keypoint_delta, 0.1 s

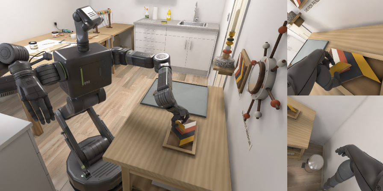R -359 406 532, 0 100 0, 71 0 -71, 96, tips 15 -12 123, 21 106 124, 4 106 125, -13 107 122, -28 104 102. L 200 612 703, 1 100 -2, -84 0 -54, 13, tips 17 -27 107, 17 -65 108, 7 -45 63, -10 -42 56, -22 -42 51. Base. Camera 663, 1 53 85, 100 -2 0

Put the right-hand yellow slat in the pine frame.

R500500500 L476505454510500507489500490t500497498i501506498m500500500r500500500l500500500 B500500500
